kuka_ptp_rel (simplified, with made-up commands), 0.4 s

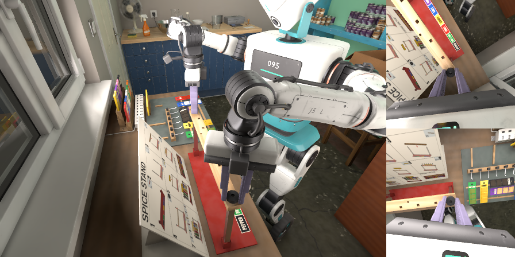R joints 113 34 -93 102 111 -95 -71, 423 -124 256, 0 0 -100, -65 -76 0, 27. L joints 102 27 -86 56 94 -104 68, 592 240 257, 0 -1 -100, -63 77 -1, 27. Torso joints 352. Base. Camera 826 418 664, -47 -65 -60, -80 60 -3

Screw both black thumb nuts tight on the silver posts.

R: PTP_REL {A1 3.65, A2 -0.65, A3 -4.69, A4 -0.59, A5 2.71, A6 2.56, A7 46.82}
R: GRIP(0.2)
L: PTP_REL {A1 -0.92, A2 -0.31, A3 2.09, A4 -0.22, A5 -1.89, A6 -1.01, A7 -48.72}
L: GRIP(0.0)
